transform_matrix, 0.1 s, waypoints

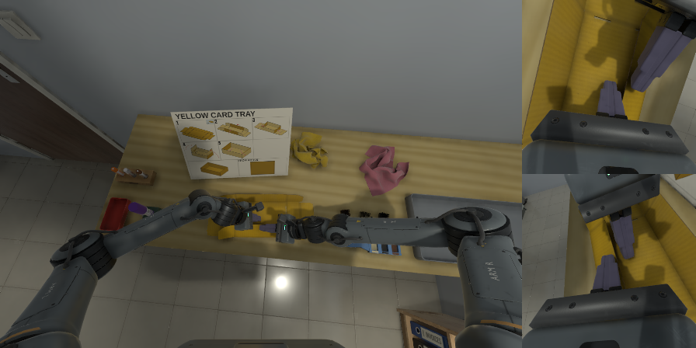R 308 -12 817, 9 79 -60, 99 -13 -2, 0. L 347 18 799, 5 -47 -88, -100 -7 -1, 0. Base. Head 0 69. Camera 215 0 1628, 36 0 -93, 0 -100 0
right matrix: 0.090 0.992 0.089 0.308 0.595 -0.125 0.794 -0.012 0.799 -0.018 -0.601 0.817; gripper: 0.000
left matrix: 0.055 -0.997 0.046 0.347 -0.881 -0.070 -0.468 0.018 0.470 -0.015 -0.882 0.799; gripper: 0.000
base: 0.000 0.000 0.000
head: -0.001 1.200

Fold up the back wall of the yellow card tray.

right matrix: 0.086 0.990 0.113 0.317 0.608 -0.142 0.781 -0.013 0.789 0.002 -0.615 0.810; gripper: 0.005
left matrix: 0.070 -0.997 0.039 0.344 -0.877 -0.080 -0.474 0.017 0.476 -0.001 -0.879 0.794
base: 0.001 0.000 0.001
head: 0.004 1.200
